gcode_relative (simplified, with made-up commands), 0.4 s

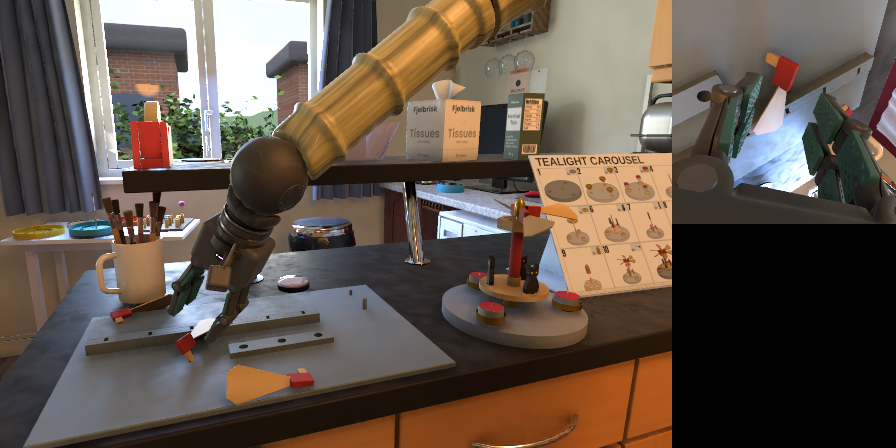R 813 -42 73, 54 13 -83, 71 46 53, 50. Base. Camera 293 206 311, 70 -68 -21, -69 -72 0

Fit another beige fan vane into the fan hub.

G91 G1 X18.6 Y11.0 Z3.4 A-14.8 B17.2 C-1.2 S50.3
